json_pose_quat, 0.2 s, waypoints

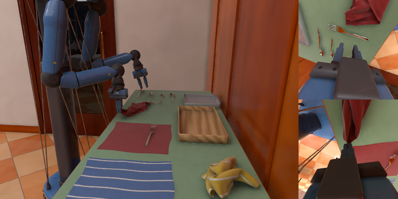R 267 -74 59, 0 0 -100, 100 1 0, 2. L 349 283 114, 27 1 -96, -96 -1 -27, 30. Base. Camera 597 -1183 468, -14 95 -29, 99 14 -1
{"right": {"position": [0.267, -0.074, 0.059], "rotation": [0.001, -0.704, -0.710, 0.000], "gripper": 0.002}, "left": {"position": [0.349, 0.283, 0.114], "rotation": [0.098, -0.706, 0.696, -0.092], "gripper": 0.030}, "base": [0.000, 0.000, 0.000]}

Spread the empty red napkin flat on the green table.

{"right": {"position": [0.268, -0.074, 0.059]}, "left": {"position": [0.335, 0.249, 0.114], "rotation": [0.076, -0.708, 0.698, -0.076]}}
